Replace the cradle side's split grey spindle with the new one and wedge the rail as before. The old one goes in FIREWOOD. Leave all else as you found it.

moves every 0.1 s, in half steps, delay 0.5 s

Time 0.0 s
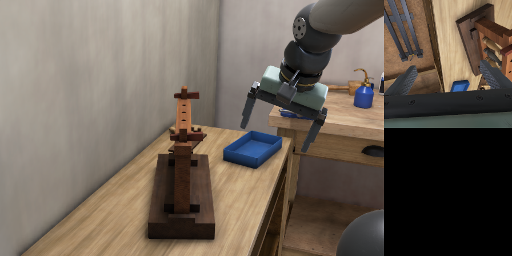C520 R542579449484592535408473528110e584487352

hold
B500498500
B500494500
B500487500
B500480500
B500474500
B500468501
B500463501
B500457501
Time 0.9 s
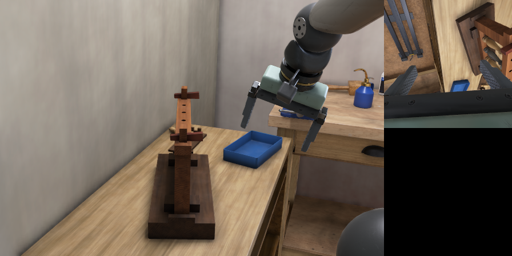C520 R543579451484592535408473528110e585487355

B500452500
B500447500
B500443501
B500440501
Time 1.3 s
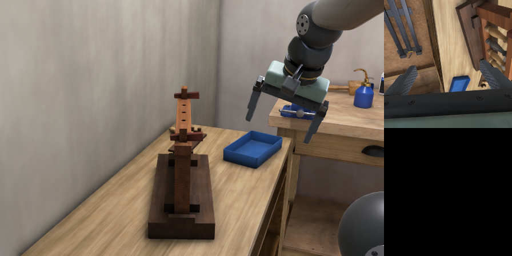C520 R548579464484592535408473528110e589487368

B500436501
B500433501
B500431501
B500430501
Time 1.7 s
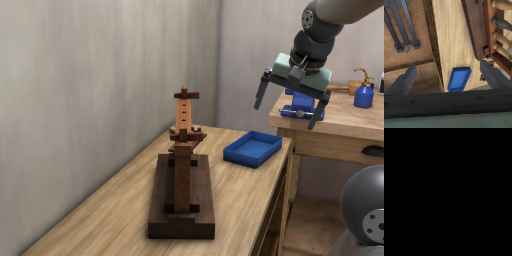C520 R555579485484592535408473528110e597487389

B500429501
B500428501
B500428501
B499429500
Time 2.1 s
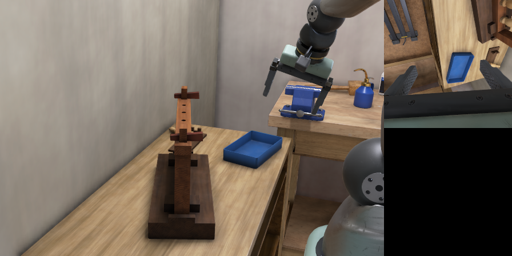C520 R564579513483592534408473527110e606487417

B499430500
B500431501
B500434501
B500437501
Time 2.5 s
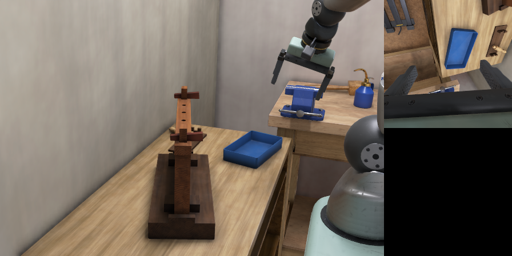C520 R574579543483592534407473527110e616487447

B499441501
B499445501
B500449501
B500453500
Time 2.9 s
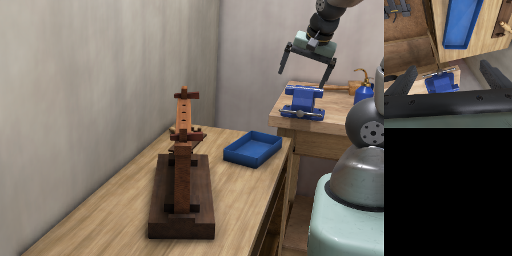C520 R583579572483592534407473527110e626487476

B500458500
B499464500
B499470501
B500476501
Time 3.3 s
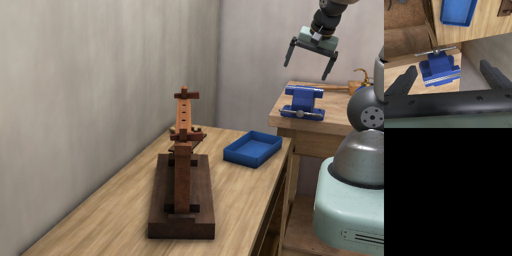C520 R591579595483592534407473527110e634487499

B500483500
B500489500
B500495500
hold
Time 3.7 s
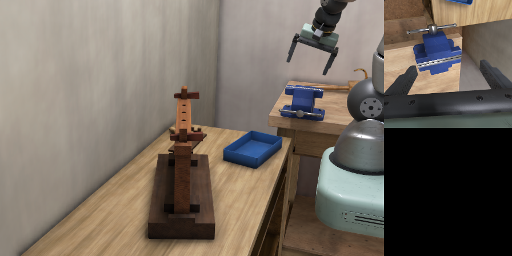C520 R597579611483592534407473526110e639487515

hold
hold
hold
R480494487497506503460
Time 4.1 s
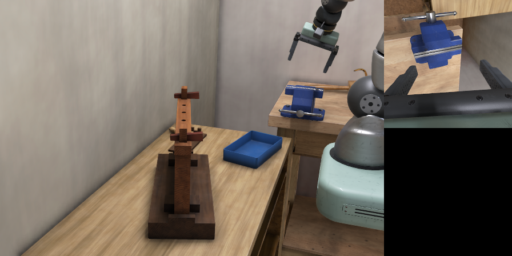C520 R598579616483592534407473526110e641487520

R457490472490514507460
R436486461485522509460
R423484453483526510460
R416484443482528512468
R415486441482528512500
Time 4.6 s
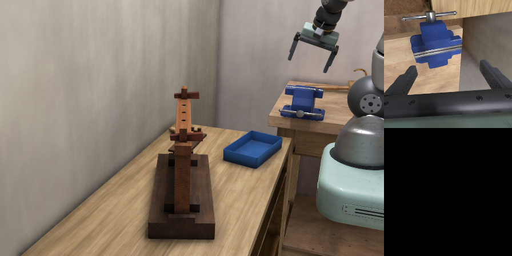C520 R597579615483593534408473527110e641487520

R416490439482528512500
R416494437481530513500
R419498436481530513500
R419500436482528512500
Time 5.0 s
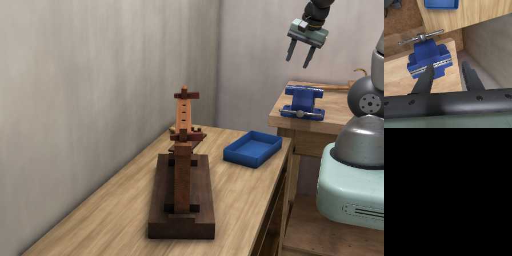C520 R583575606482595527416471545030e638486519

R420504434482528512500
R423506431483528514500
R421508430483528514500
R423510431482528512500
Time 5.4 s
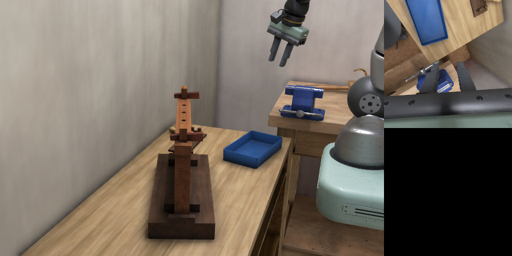C520 R565573592478596518431472567030e634485519

R423510431481528513500
R424510429481528513500
R423510431482528512500
R421508432482528512500
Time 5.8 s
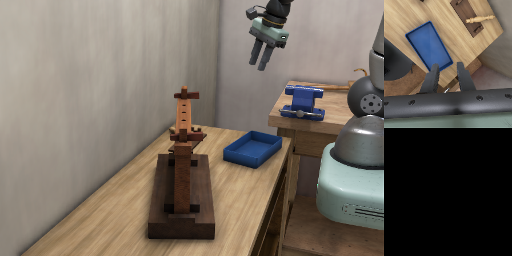C520 R547574577472596511450476583030e629485521

R422506433481528513500
R425504436481528513500
R438502448484522511500
R454500465490516507500
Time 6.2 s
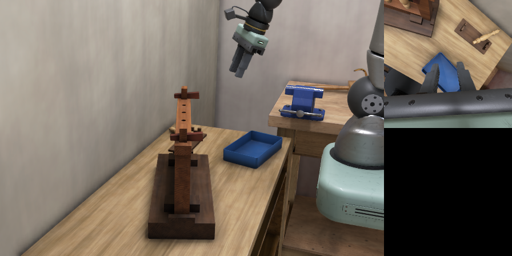C520 R530577562466594504471485595030e622484522

R476500481496508505500
hold
hold
R502500501500500500500
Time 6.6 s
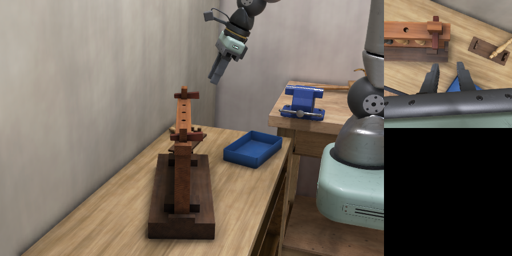C520 R513578548458591500493497600030e614484523

hold
hold
R493512501
R485524500
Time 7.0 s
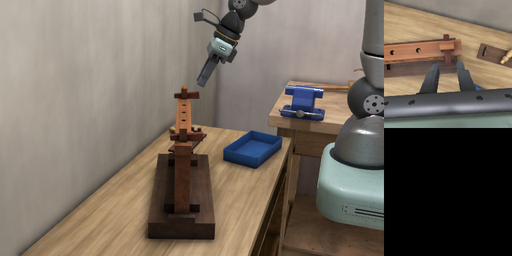C520 R509578544455589499498500600030e612484524

R483530499
R485528500
R487526501
R489520500
R494512499
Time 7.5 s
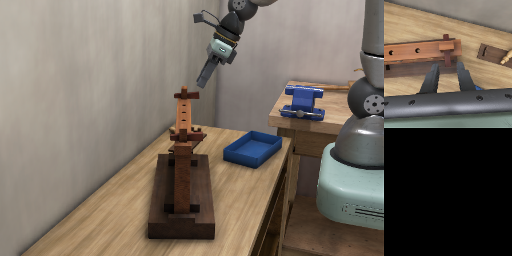C520 R507581544456590499498500600030e610484524

R498504499
hold
R502500501500500500470
R500500500
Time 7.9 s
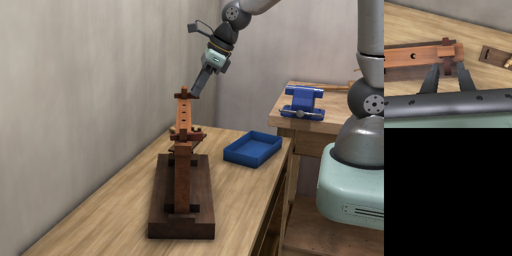C520 R504586544455590499498500600030e604485526

hold
hold
hold
hold
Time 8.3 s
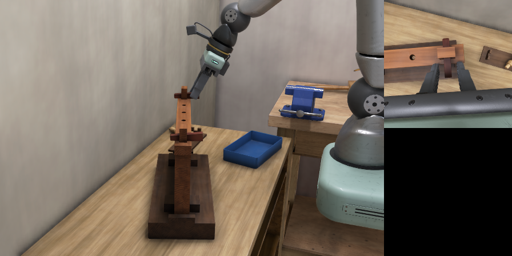C520 R504587544455590499498500600019e604485526

hold
R507500499499502506500
R515500500500502511500
R520500500
R517500501500500504500
R513500501
hold
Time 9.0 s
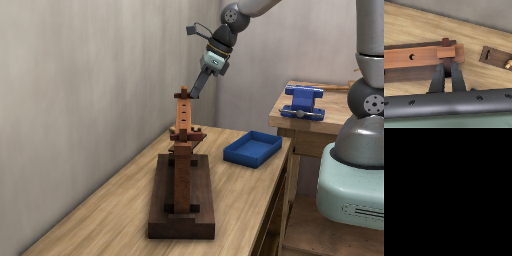C520 R504587544455589499498500600011e605485525

hold
R505496498500500491500
R506496501500500485500
R506496501500500489500
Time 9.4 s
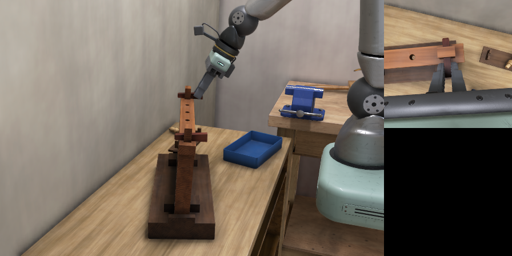C520 R507587544450586500499500600011e608484525

R506498501499500497500
R507502499499498513500
R507504499499498526500
R509504500500500520500
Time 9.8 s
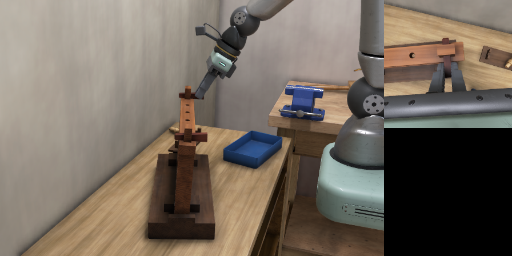C520 R508587544453588500499500600011e607484525

R509502500498500504500
R509498500498500484500
R512494499501500468500
R511492500501500472500
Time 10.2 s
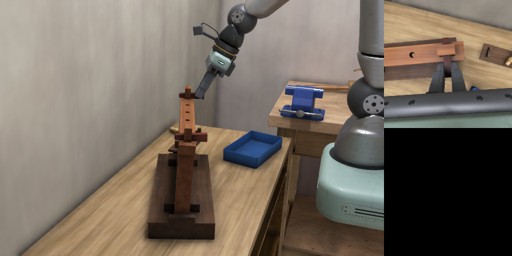C520 R508587544449586499498500600011e610484525

R510496502
R509500500500500504500
R509504500498500519500
R507506499498498530500
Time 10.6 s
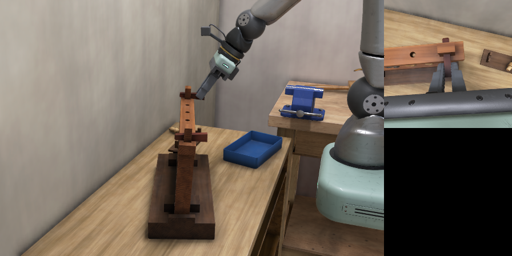C520 R508587544450587499499501600011e608484525

R508506501500500524500
hold
R509500500500500491500
R509496500500498480500
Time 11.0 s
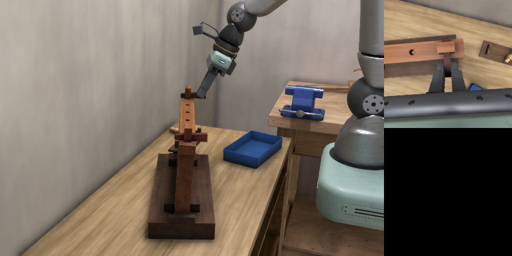C520 R509587544453588499499500600011e609484524

R508496501500500480500
hold
hold
R504496500500500489500
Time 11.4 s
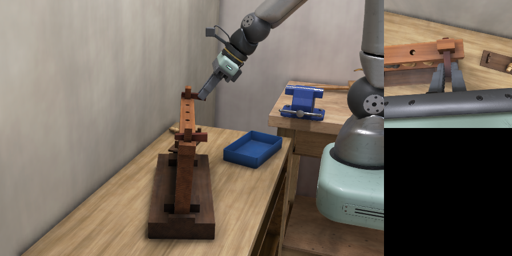C520 R509587544442581499499500600011e612484524

R504492500501500478500
R504494500501500483500
R504498500
R504502500498500510500
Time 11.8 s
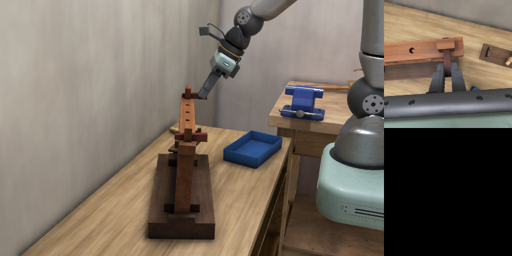C520 R510587544450587499499500600011e610484524

R504508500499498522500
R505508498499498528500
R507508499499500526500
R508506501500500515500
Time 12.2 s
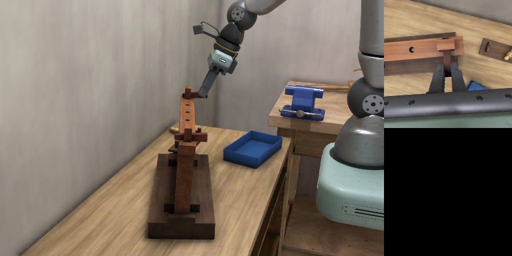C520 R510586544459591500499500600011e608484525

R509502500499500502500
R507498499499500487500
R507494499500500476500
R506492501502498470500
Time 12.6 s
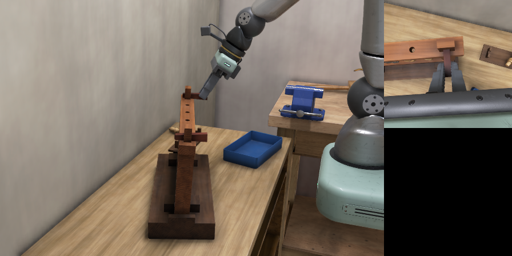C520 R510587544444583499498501600011e612484524

R506488501501498472500
R506490501501500478500
hold
R504500500498500504500
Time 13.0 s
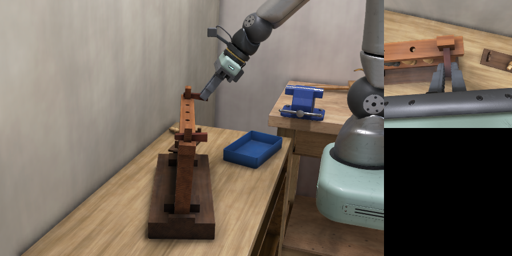C520 R511587544446584499499501600011e612484524

R504506500499500517500
R504508500500500524500
R504508500500500524500
R503508497499500526500e521500507
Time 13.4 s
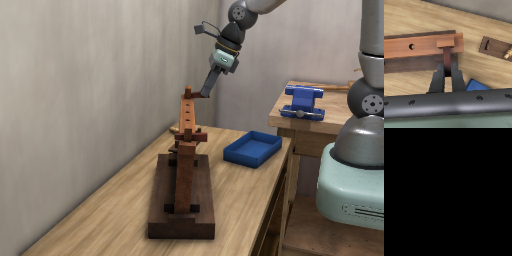C520 R511586544462592499498500600011e609484525

R506508501499500522500
R508506501
R507502499499498497500
R507496499500500485500
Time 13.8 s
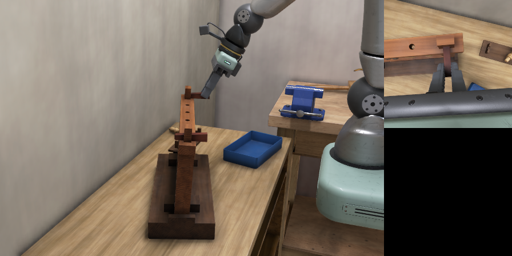C520 R512587544449586499498500600011e612484524

R507492499500500476500
R506490501501500472500
R504488500501498472500
R504490500502500477500
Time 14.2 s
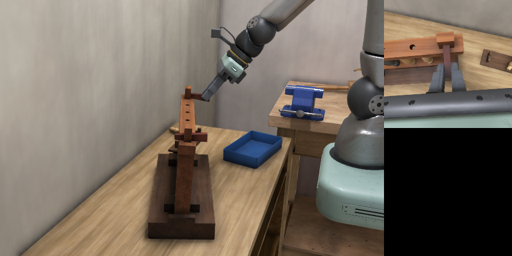C520 R512588544440580499498500600011e614484525

R504492500501500487500
R506498501498500499500
R506504501499500513500
R504508500499500522500
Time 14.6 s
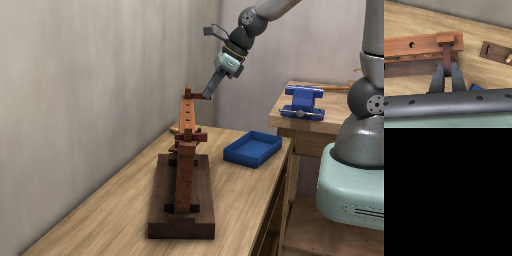C520 R513586544455589499499500600011e611484524

R504510500499500526500
R503510497499498528500
R504510500500500524500
R506506501501500513500
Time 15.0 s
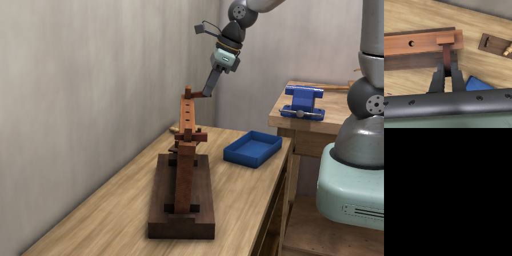C520 R513586544460592499498500600011e611484524

hold
R507498499500498489500
R507492499500498476500
R508492501502500477500
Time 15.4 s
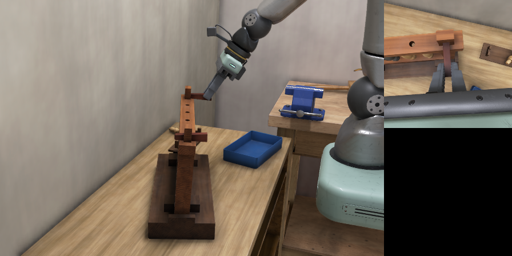C520 R513588544443582499498501600011e615484525

hold
hold
hold
R503492499500500485500
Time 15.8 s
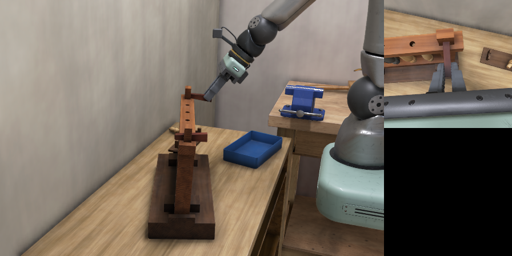C520 R513588544444583499498500600011e615484524

R504486500500500471500
R504490502500500480500
hold
R504504500500500511500
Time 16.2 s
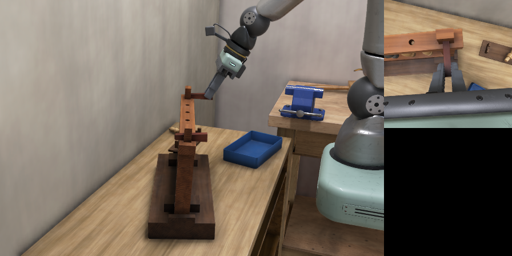C520 R514587544450587499498500600011e614484524

R503510499498500523500
R503512499499500528500
R503510499499498528500
R503510499500500524500e519500513
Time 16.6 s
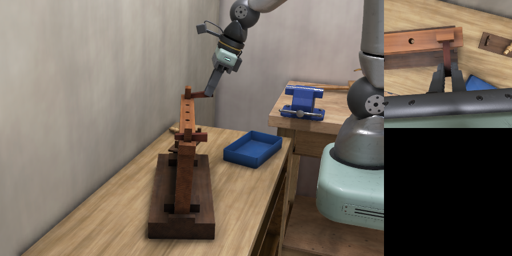C520 R514585544462593499499500600011e611484524

R504508502502500514500
R506504501
R504498500500498489500
R507492499499500478500
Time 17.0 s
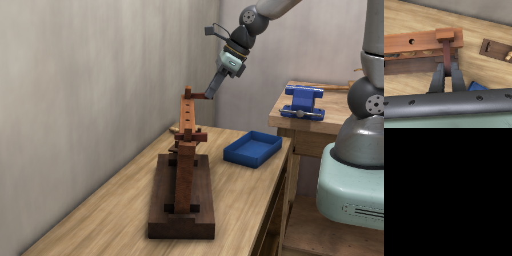C520 R514587544447585498498501600011e615484524

R506488501501500474500
R506488501501500474500
R504486500501500474500
R504490502501500483500
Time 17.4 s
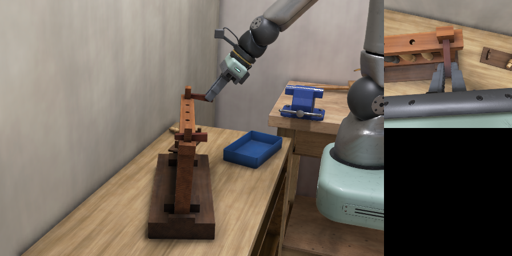C520 R514588544440580499498500600011e616484525

hold
R504502500500500509500
R503508499499500522500
R501512498499500528500
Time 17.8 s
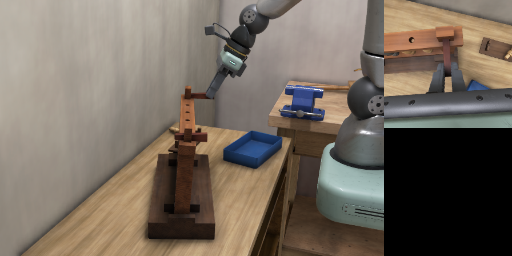C520 R515586544457590499499501600011e613484525

R498514499500500530500
R500512500500500529500
R503508503501500518500
R503502503500500504500
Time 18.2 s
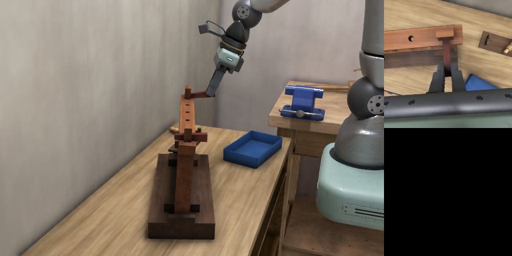C520 R516586544458591499498500600011e614484524

R501494498500500489500
R501488498501500478500
R501492503501500478500
R503496503501500487500
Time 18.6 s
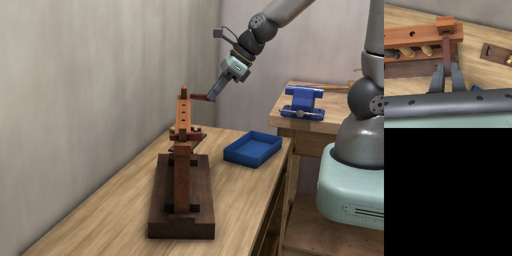C520 R516589544440580499498500600011e618484526

hold
hold
hold
hold
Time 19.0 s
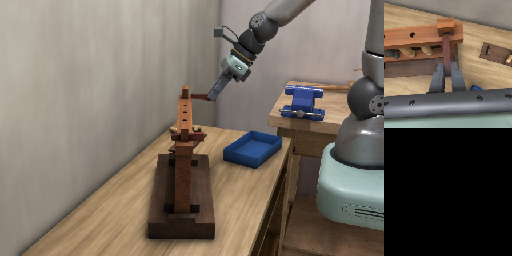C520 R516587544448585499498500600011e616484524

hold
hold
hold
hold
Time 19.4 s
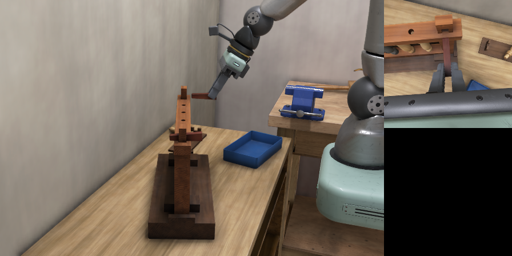C520 R516587544451587499498500600011e616484524

hold
hold
R508498501499500497500
R517496501499500493500
